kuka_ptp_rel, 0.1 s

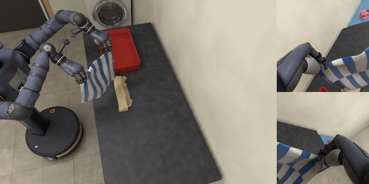R joints 114 10 -75 86 55 -109 79, 576 -14 1261, 31 -10 -95, 90 -29 32, 0, tips 15 40 125, 22 50 126, 3 48 125, -12 47 122, -27 49 110. L joints 117 46 -85 86 84 -65 27, 644 206 1261, 31 -10 -95, -90 29 -32, 0, tips 14 -38 125, 21 -50 125, 4 -52 125, -12 -47 122, -27 -49 110. Torso joints 660. Base. Camera 949 -570 2082, -7 53 -84, 99 16 1

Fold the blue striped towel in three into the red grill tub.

R: PTP_REL {A1 0.01, A2 -0.05, A3 -0.01, A4 -0.05, A5 -0.01, A6 0.00, A7 0.00}
SET_base({forward -16.2, left -0.1, turn_left 0.89})
